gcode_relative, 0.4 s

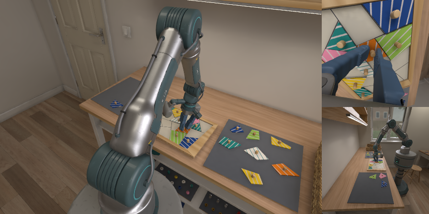R 535 -17 868, -11 12 -99, -67 73 16, 17. Base. Camera -176 -191 1580, 72 30 -62, 38 -92 -1

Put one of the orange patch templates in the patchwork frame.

G91 G1 X-1.1 Y-1.3 Z20.9 A0.0 B0.1 C-0.8 S16.7
